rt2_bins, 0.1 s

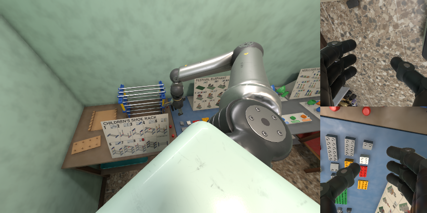R 371 -455 971, -6 -13 -99, 95 -33 -2, 38, tips 0 -29 145, 23 27 147, 0 27 147, -23 27 147. L -193 314 524, -32 25 -91, 50 -77 -39, 50, tips 0 34 145, 23 -33 147, 0 -33 147, -23 -33 147. Base. Head -41 52. Camera 107 -52 1614, 47 -41 -78, -66 -75 0

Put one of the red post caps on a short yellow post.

0 127 128 110 128 128 123 177 128 128 128 128 128 128 128 128 128 128 128 128 128 128 128 128 128 128 154 128 128 128 128 128 128 128 128 128 128 128 128 128 128 128 128 128
